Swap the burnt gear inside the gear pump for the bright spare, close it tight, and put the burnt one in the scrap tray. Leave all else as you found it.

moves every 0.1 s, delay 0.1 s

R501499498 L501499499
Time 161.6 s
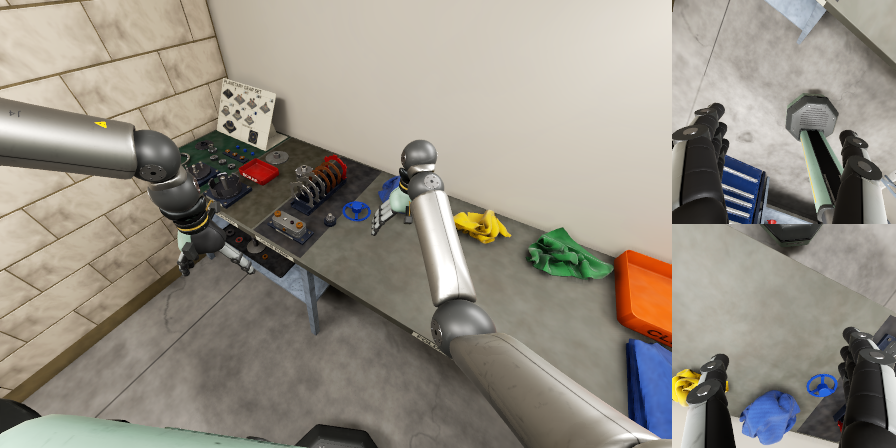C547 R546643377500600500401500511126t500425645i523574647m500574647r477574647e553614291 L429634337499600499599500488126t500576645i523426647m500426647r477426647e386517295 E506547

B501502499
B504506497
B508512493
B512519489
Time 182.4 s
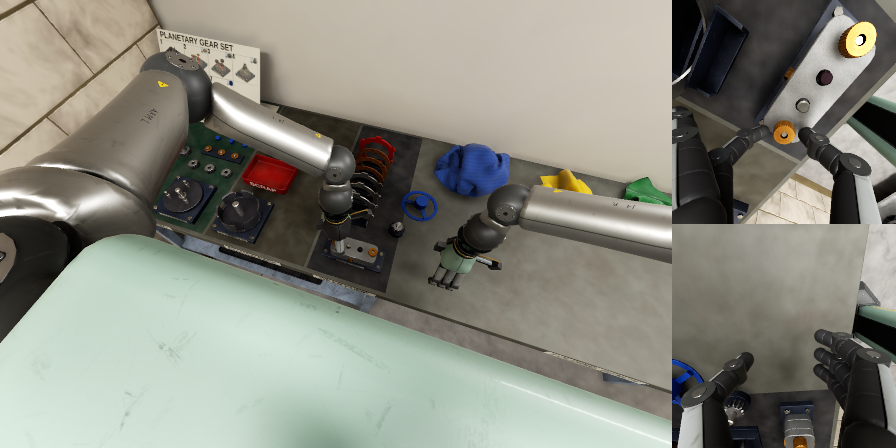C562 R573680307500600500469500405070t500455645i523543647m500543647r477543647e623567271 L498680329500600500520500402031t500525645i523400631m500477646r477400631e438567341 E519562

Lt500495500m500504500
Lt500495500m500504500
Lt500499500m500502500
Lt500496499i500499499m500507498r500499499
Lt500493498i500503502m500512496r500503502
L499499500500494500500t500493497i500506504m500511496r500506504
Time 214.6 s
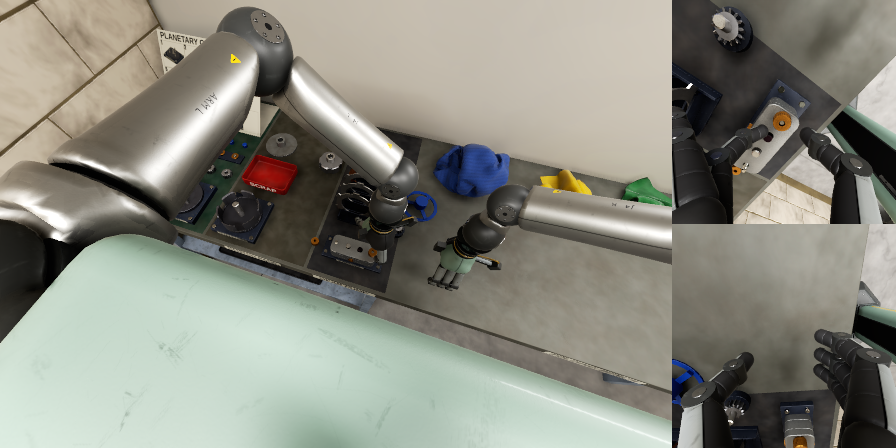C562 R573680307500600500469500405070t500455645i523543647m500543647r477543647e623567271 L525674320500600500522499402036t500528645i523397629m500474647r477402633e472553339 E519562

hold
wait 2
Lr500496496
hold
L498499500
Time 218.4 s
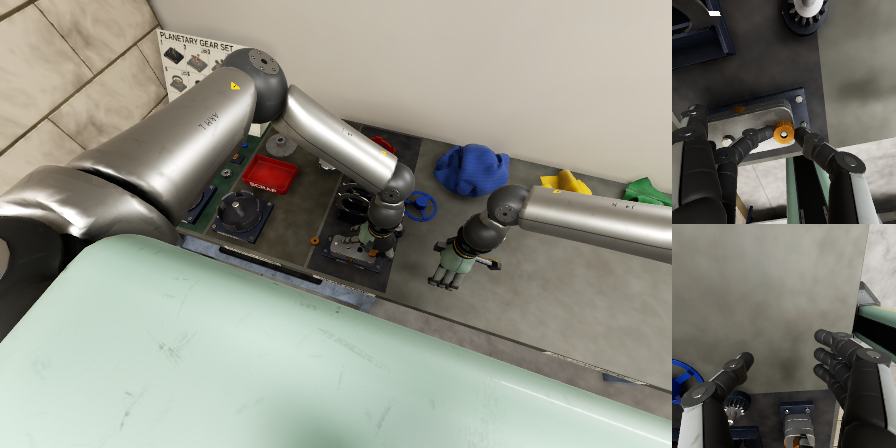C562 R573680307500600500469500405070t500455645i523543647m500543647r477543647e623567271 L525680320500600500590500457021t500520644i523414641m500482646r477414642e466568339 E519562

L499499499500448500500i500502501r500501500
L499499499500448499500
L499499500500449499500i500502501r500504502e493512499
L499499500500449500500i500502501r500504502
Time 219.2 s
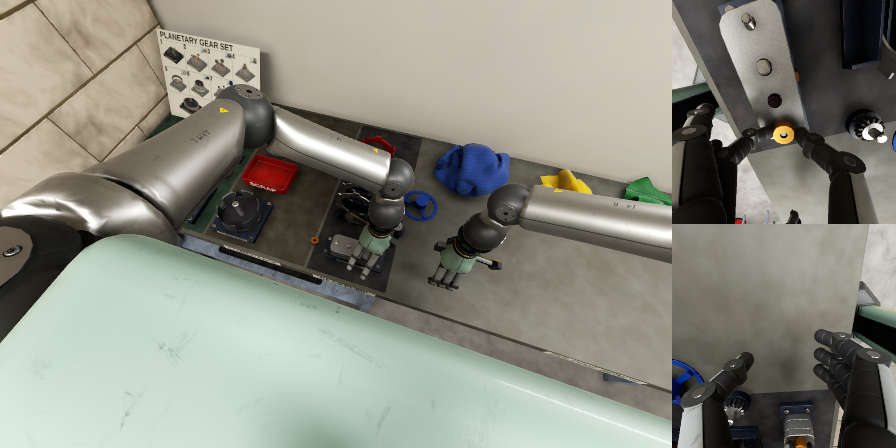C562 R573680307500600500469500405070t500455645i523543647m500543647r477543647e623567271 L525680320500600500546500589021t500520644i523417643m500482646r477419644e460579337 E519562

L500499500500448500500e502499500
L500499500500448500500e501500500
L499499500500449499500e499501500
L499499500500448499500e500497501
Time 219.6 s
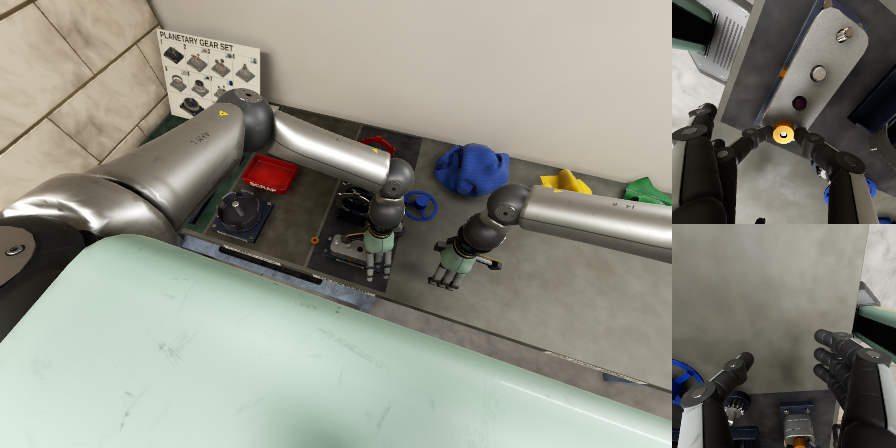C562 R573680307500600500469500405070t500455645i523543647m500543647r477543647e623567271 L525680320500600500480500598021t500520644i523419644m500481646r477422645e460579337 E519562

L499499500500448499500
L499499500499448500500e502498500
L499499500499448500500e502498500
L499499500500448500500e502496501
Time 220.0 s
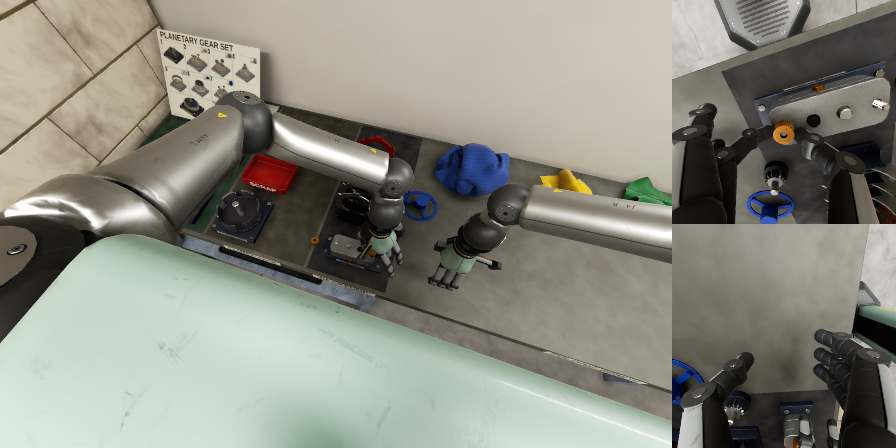C562 R573680307500600500469500405070t500455645i523543647m500543647r477543647e623567271 L525680320500600500417500557021t500520644i523419644m500481646r477422645e460579337 E519562

L499499500500448499500
L499499500500448499500e500500500
L499499500500447500500e501499500
L499499500500453500500e502502499
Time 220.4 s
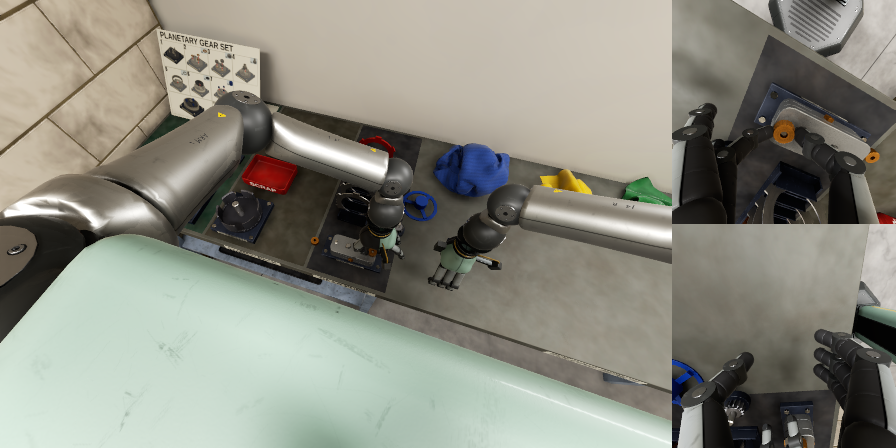C562 R573680307500600500469500405070t500455645i523543647m500543647r477543647e623567271 L525680320500600500401500483021t500520644i523419644m500482646r477422645e460579337 E519562

L499499500500462500500e501498501
L499499500500475500500
L499499500500489500500
hold
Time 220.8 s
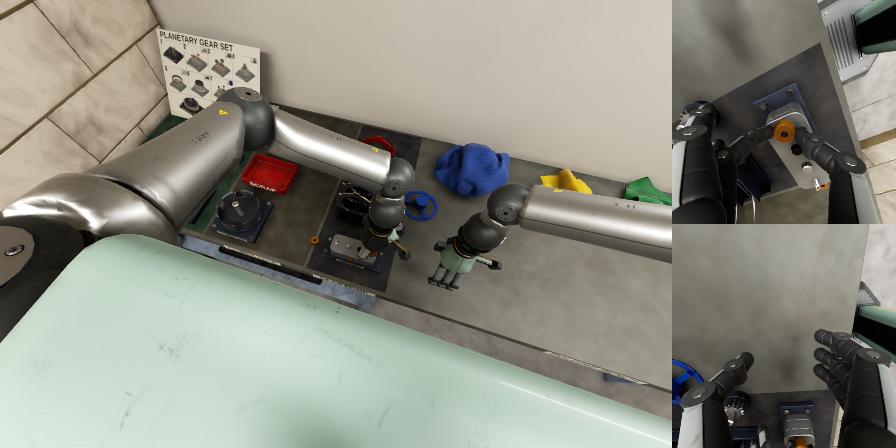C562 R573680307500600500469500405070t500455645i523543647m500543647r477543647e623567271 L525680320499600500426500433021t500521644i523419644m500482646r477422645e461578337 E519562

hold
Lt500496499m500505499
L498499499500503500500t500501500m500501500e501496501
L498498499500509500500m500499500e502495501
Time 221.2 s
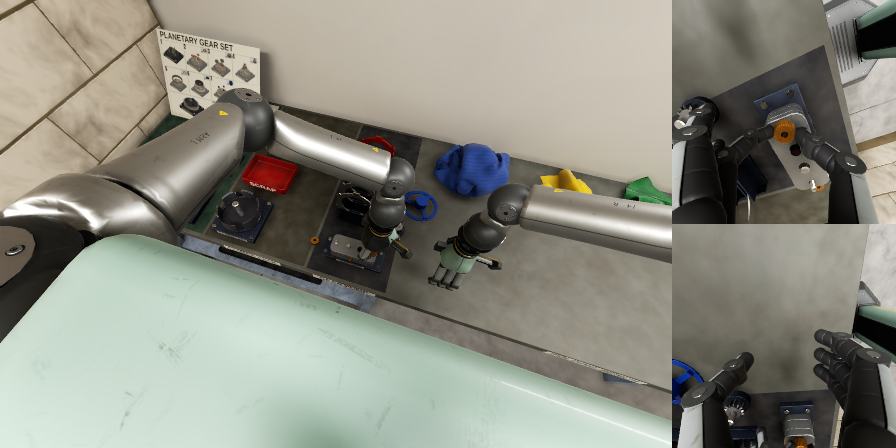C562 R573680307500600500469500405070t500455645i523543647m500543647r477543647e623567271 L525680320500600500427500432022t500521645i523419644m500482646r477422645e460579337 E519562

L499497499500516500500t500501500
L499497499500528500500t500501500m500499500
L499496499500541500500t500501500e505486503
L499496499501550500500t500503500m500497500e507481504
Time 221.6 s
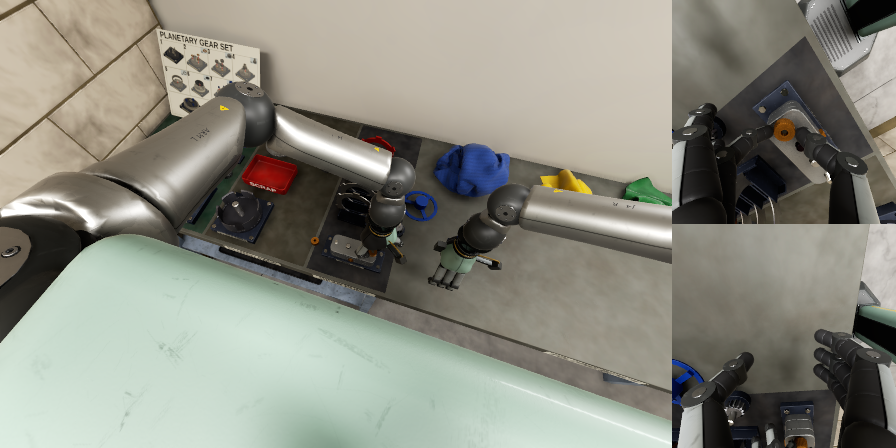C562 R573680307500600500469500405070t500455645i523543647m500543647r477543647e623567271 L525679320500600500405500468025t500523645i523419644m500480647r477422645e462575338 E519562

L499497499501554500500m500497499e508482503
L499498499500557500500t500502500i500493496r500492496
L499499499500558500500i500487492m500498500r500486492
L499500499500557500500i500483489r500486492e510482501
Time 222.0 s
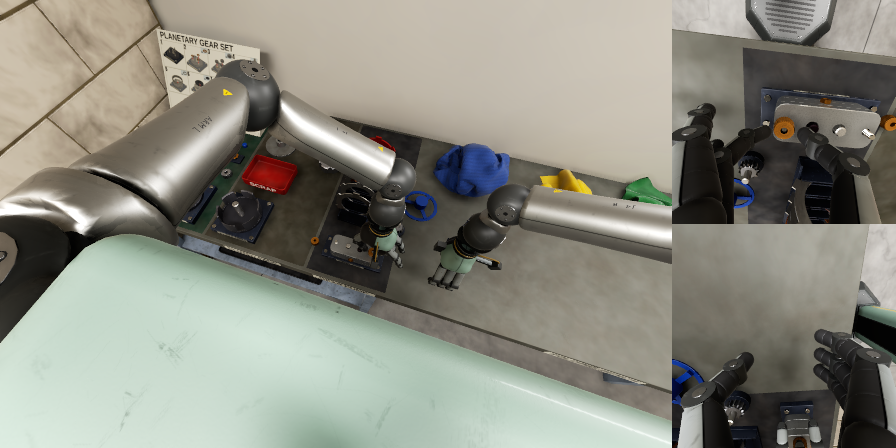C562 R573680307500600500469500405070t500455645i523543647m500543647r477543647e623567271 L525678320500600500412500548030t500525645i523413641m500477646r477415642e465567339 E519562

L499499499500557501500r500487491
L499499499501558500500i500491493r500489492
L499499499500557500500t500501500i500495495r500491493e510484499
L499499499500557500500
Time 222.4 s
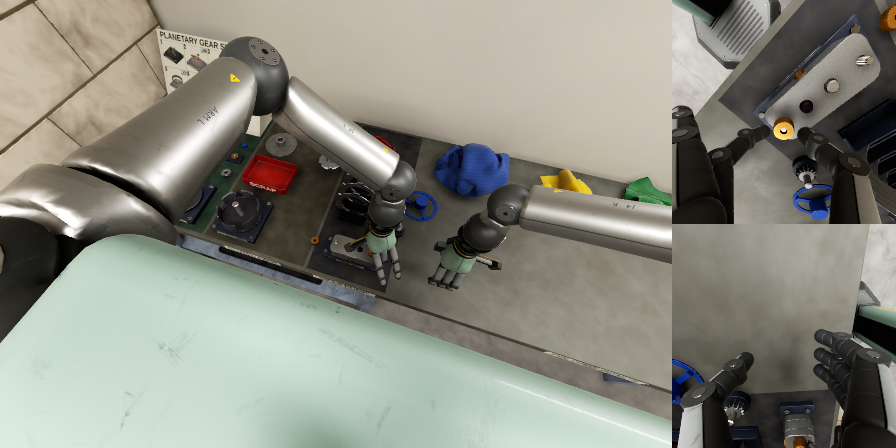C562 R573680307500600500469500405070t500455645i523543647m500543647r477543647e623567271 L525678320500600500478500598031t500525645i523400631m500477646r477401632e470560339 E519562

L499499500501558500500i500497497e509490498
L499499499501557500500i500498498e504496499
L499499499500557500500r500499499e503500499
L499499500500558500500e500501500
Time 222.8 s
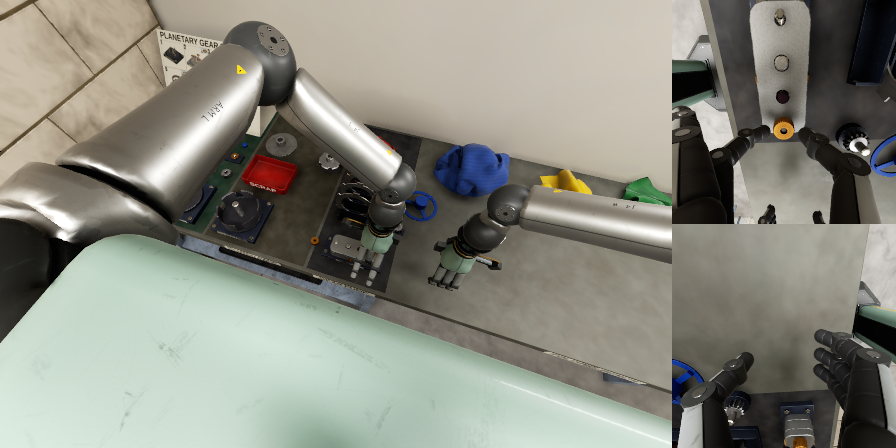C562 R573680307500600500469500405070t500455645i523543647m500543647r477543647e623567271 L525678320500600500552500585032t500526645i523401633m500477646r477398630e472557338 E519562

L499500500501557500500e500501500
L498500499501557500500i500497498e500500500
L499499499501557500500e500499500
L499499499500558500500i500496496e500499500
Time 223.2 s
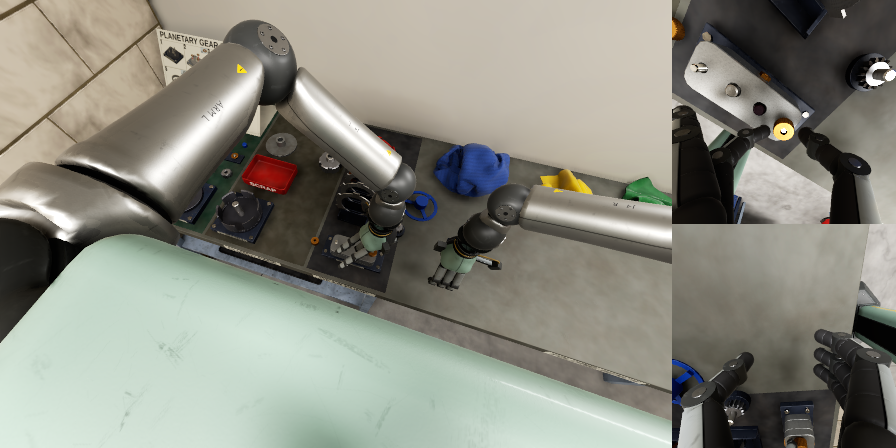C562 R573680307500600500469500405070t500455645i523543647m500543647r477543647e623567271 L525678320500600500599500517032t500526645i523401633m500477646r477398629e472556338 E519562

L499499499500557501500i500497497e499503500
L499500500501556500500
L498502499501557500500e504497499
L499502499500557500500
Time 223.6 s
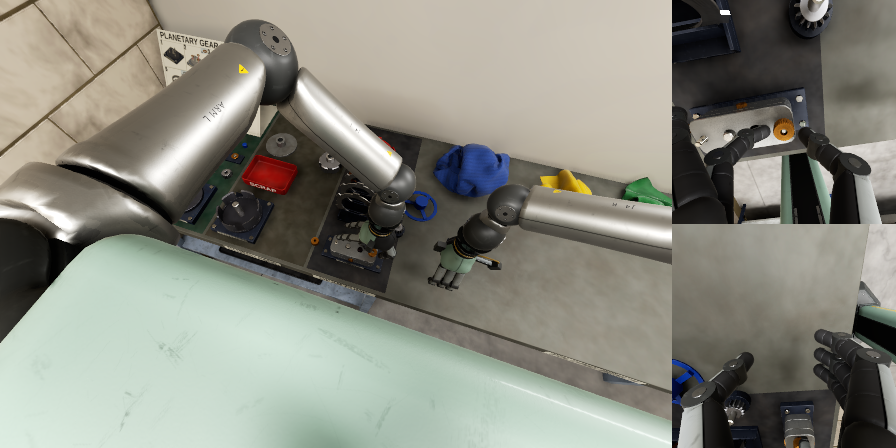C562 R573680307500600500469500405070t500455645i523543647m500543647r477543647e623567271 L525678320500600501570500429032t500526645i523398629m500477646r477398629e473555338 E519562

L499502499500556500500e509493497
L499501499500547500500e505497498
L499502499500535500500e502501499
L498502499500520500500
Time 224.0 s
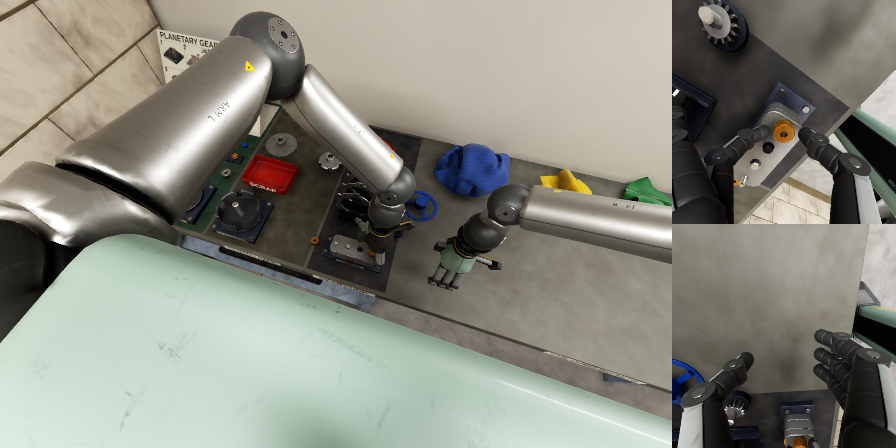C562 R573680307500600500468500405070t500455645i523543647m500543647r477543647e623567271 L525680320500600500508500400032t500526645i523398629m500477646r477398629e476554337 E519562

hold
hold
hold
Lt500497500m500503500
Lt500495500m500504500
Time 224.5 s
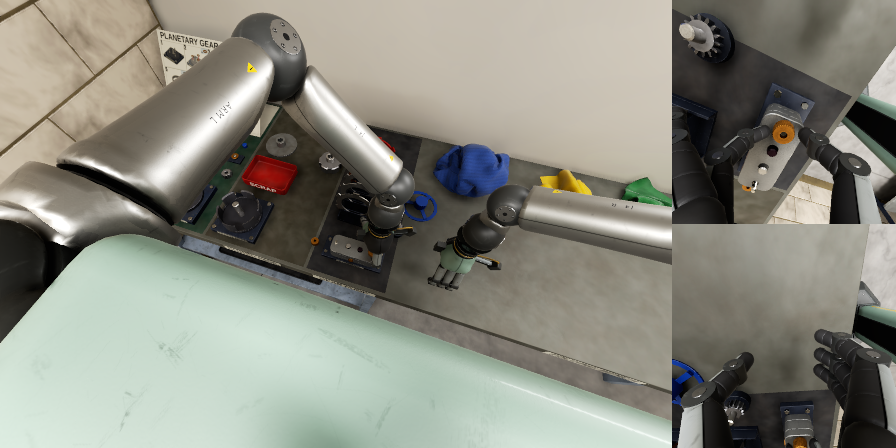C562 R573680307500600500469500405070t500455645i523543647m500543647r477543647e623567271 L525680320500600500502500400031t500526645i523398629m500477646r477398629e476554337 E519562

L499499500m500504500
Lt500495500m500504500
Lt500495500m500504500
L499499499t500497499i500501501m500504499r500501501
Lt500495498i500505504m500509497r500505504
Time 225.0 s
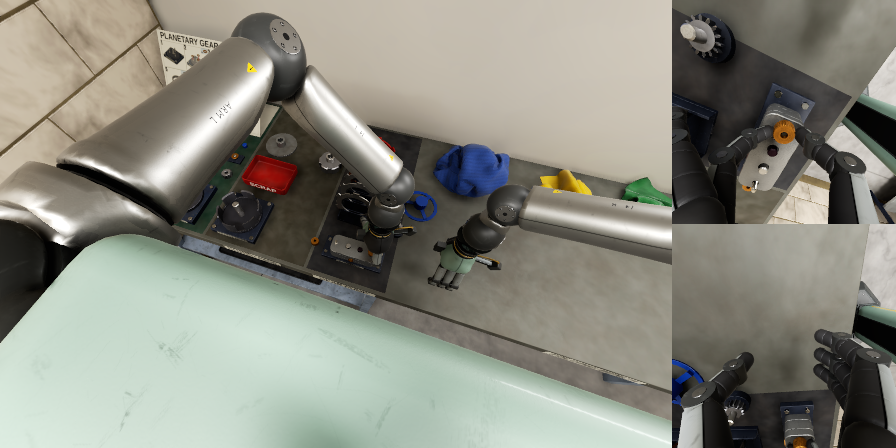C562 R573680307500600500469500405070t500455645i523543647m500543647r477543647e623567271 L525680320500600500503500400022t500521645i523398630m500481647r477398630e476554337 E519562

Lt500494497i500506505m500511496r500506505
L499499499500494500500t500492498i500506505m500512496r500506505
L499499499500483500500i500506505r500506505
L499499499500469500500i500507505r500506505
L499499499500457499500i500507505r500507505
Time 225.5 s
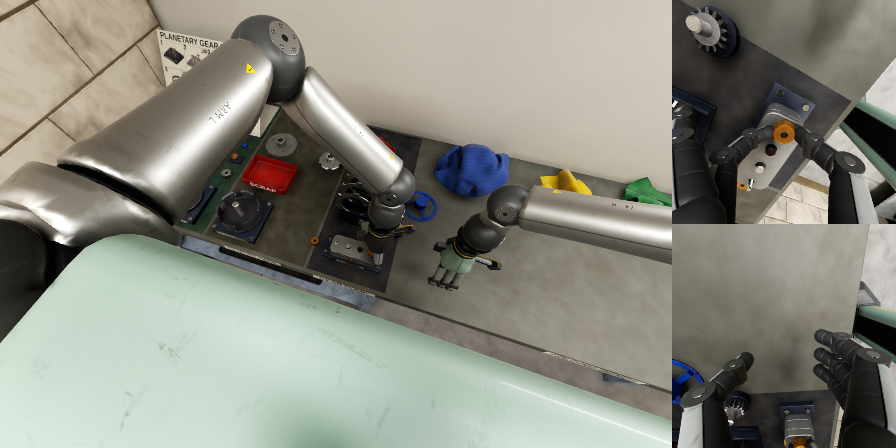C562 R573680307500600500469500405070t500455645i523543647m500543647r477543647e623567271 L525680320500600500514500401021t500520645i523404635m500482646r477404635e475555337 E519562

L499499499500450499500i500507504r500507504
L499499500500449500500t500493497i500507504r500506504
L499499500500449500500i500507504r500506504
L499499500500447500500i500507504r500507504
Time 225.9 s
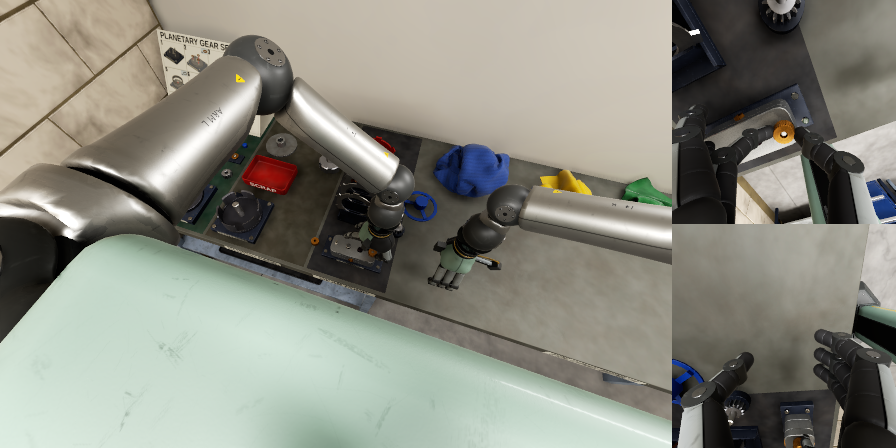C562 R573680307500600500469500405070t500455645i523543647m500543647r477543647e623567271 L525680320500600500574500432021t500520645i523413641m500482646r477412640e470562338 E519562

L499499500500447500500i500506503r500503502
L499499500500448500500
L499499500500448499500i500503501r500501500
L499499500500449499500i500502501r500499499
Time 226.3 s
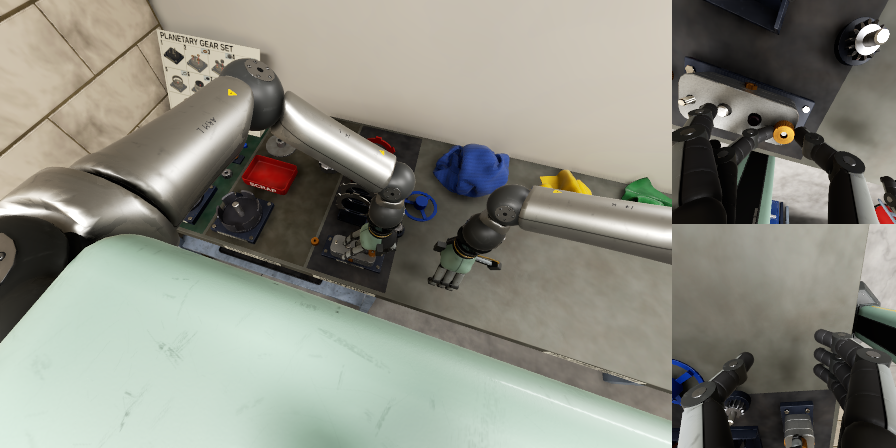C562 R573680307500600500469500405070t500455645i523543647m500543647r477543647e623567271 L525680320500600500599500514021t500520645i523420644m500482646r477416643e464571338 E519562

L499499500500449500500
L499499500500449500500r500502501
L499499500500447500500e495512498
L499498500500448499500
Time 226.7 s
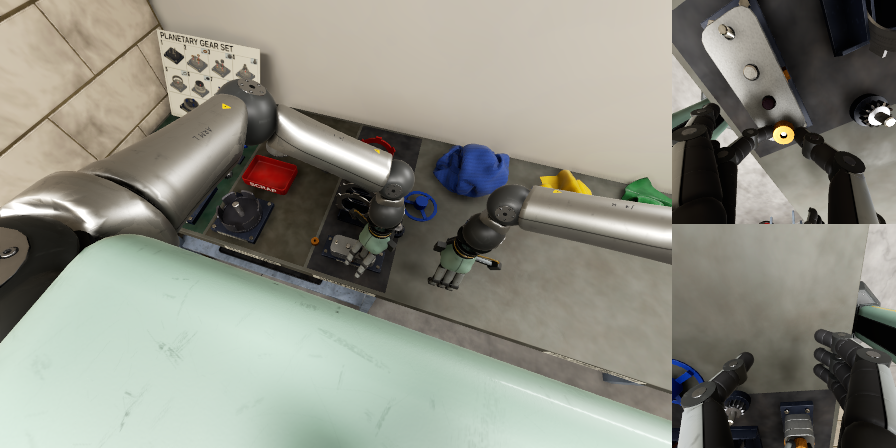C562 R573680307500600500469500405070t500455645i523543647m500543647r477543647e623567271 L525680320500600500569500572021t500520645i523422645m500482646r477416643e462576338 E519562

L499498500500449499500e496506499
L499499500500449500500e501502499
L499499500500449500500e502499500
L499499500500448500500e502499500
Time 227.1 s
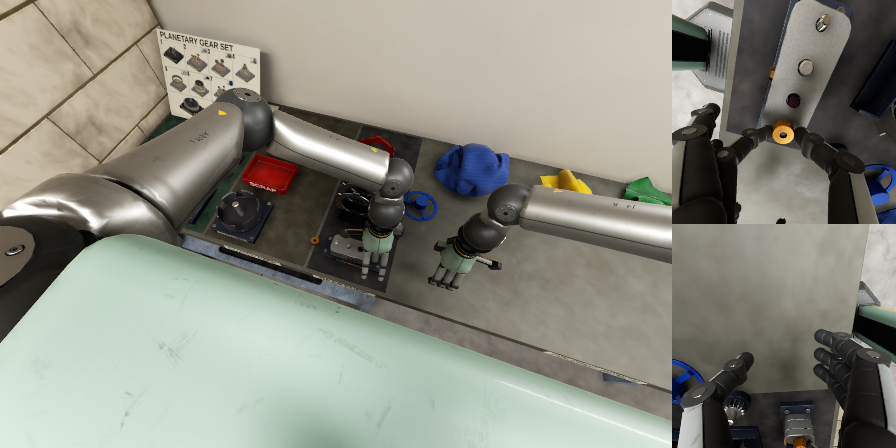C562 R573680307500600500469500405070t500455645i523543647m500543647r477543647e623567271 L525680320500600500490500599021t500519644i523422645m500481647r477419644e460579337 E519562

L499499500500448499500e501499500
L499499499500448499500e500497501
L499499499500447499500
L499499500500449500500e501500500
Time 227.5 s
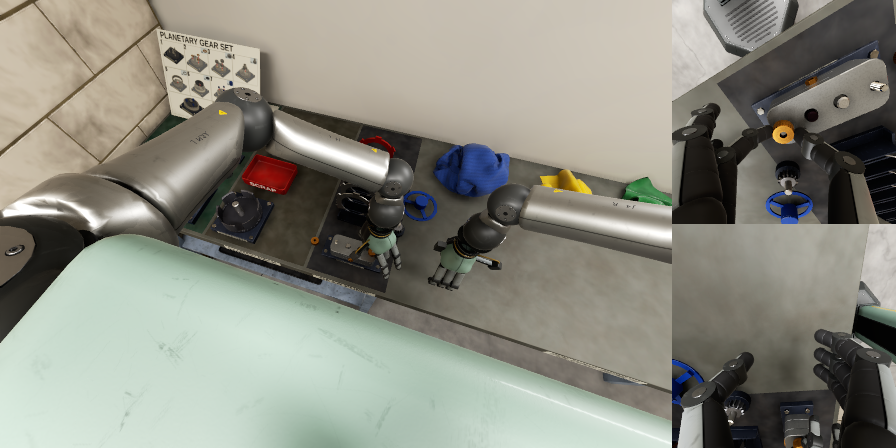C562 R573680307500600500469500405070t500455645i523543647m500543647r477543647e623567271 L525680320500600500429500570021t500519644i523422645m500481647r477419644e460578337 E519562

L499499500499448500500e502499500
L499498499500449500500e502496501
L499499500500448499500
L499499500500449499500e500500500
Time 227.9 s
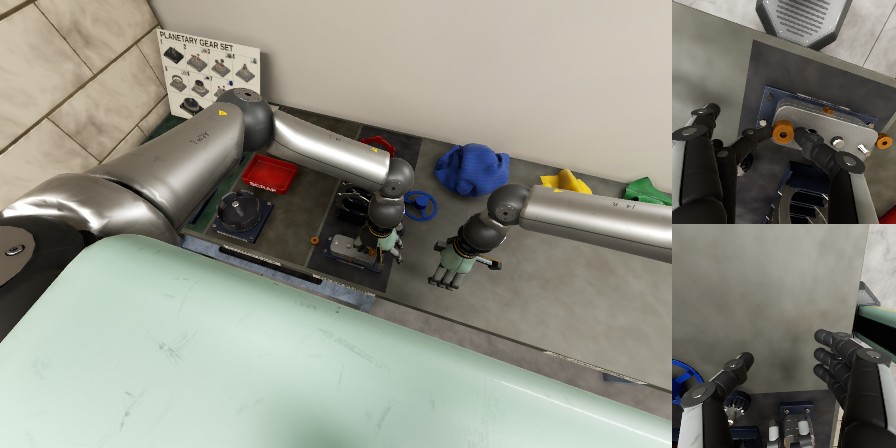C562 R573680307500600500469500405070t500455645i523543647m500543647r477543647e623567271 L525680320500600500400500501021t500519644i523422645m500481647r477419644e460578337 E519562

L499499500499453500500e503498500
L499499500500462500500
L499499500500475500500
L499499500500489500500
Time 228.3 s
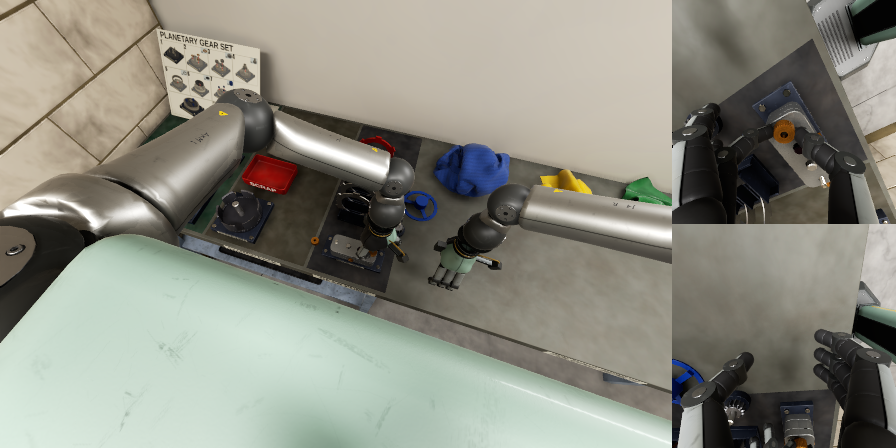C562 R573680307500600500469500405070t500455645i523543647m500543647r477543647e623567271 L525680320500600500421500438021t500520644i523422645m500482646r477419644e460579337 E519562

hold
hold
L499499499500502500500t500494498m500508497
L499498499500504500500t500498499m500503499
